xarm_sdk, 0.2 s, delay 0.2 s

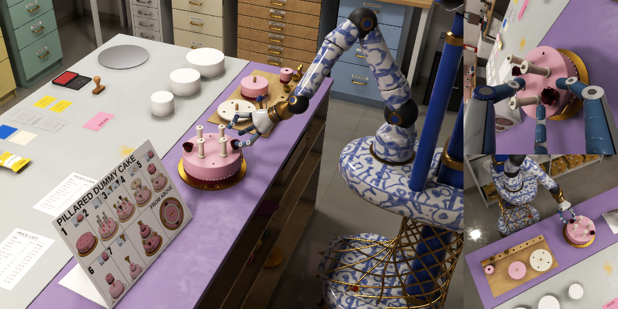R 555 257 144, 76 24 -60, -57 -18 -80, 57, tips 0 -37 147, 32 18 147, -31 18 147. Base. Camera -163 1659 1245, 37 -71 -60, -88 -47 0
arm.set_servo_cartesian([554.5, 257.4, 143.6, -126.7, 0.3, -72.5])
arm.set_gripper_position(344)
arm.move_thumb(0.0, -37.1, 146.5)
arm.move_index(31.8, 18.3, 147.1)
arm.move_middle(-31.4, 18.4, 146.9)
base.move(0.0, 0.0, 0.0)

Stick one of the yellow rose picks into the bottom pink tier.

arm.set_servo_cartesian([550.4, 174.2, 159.7, -126.3, 0.3, -77.8])
arm.set_gripper_position(347)
arm.move_thumb(0.0, -37.2, 146.5)
arm.move_index(32.2, 18.5, 147.0)
arm.move_middle(-31.6, 18.6, 146.9)
base.move(0.0, 0.2, 0.0)
